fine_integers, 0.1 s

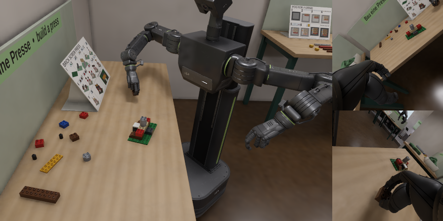R 266 -306 59, 0 -1 -100, 37 93 -1, 25, tips 12 21 104, 20 59 106, 6 59 105, -8 34 49, -18 33 44. L 310 439 202, 0 0 -100, -82 58 0, 40, tips 13 -13 104, 20 -65 105, 5 -65 105, -8 -34 55, -18 -33 50. Base. Camera 984 639 737, -60 -57 -56, -73 68 8
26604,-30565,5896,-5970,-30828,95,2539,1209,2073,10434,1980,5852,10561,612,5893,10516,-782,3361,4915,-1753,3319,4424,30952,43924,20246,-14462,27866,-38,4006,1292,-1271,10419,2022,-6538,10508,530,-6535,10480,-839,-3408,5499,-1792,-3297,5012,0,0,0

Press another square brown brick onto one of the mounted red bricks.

30174,-25285,8477,-3132,-31238,-35,1046,1590,5474,8934,1752,3930,9951,482,4126,9809,-836,3415,4811,-1754,3416,4336,31008,43925,20225,-14464,27871,-42,3984,1307,-1276,10421,2025,-6542,10506,526,-6553,10478,-841,-3410,5513,-1746,-3297,4931,0,2,1
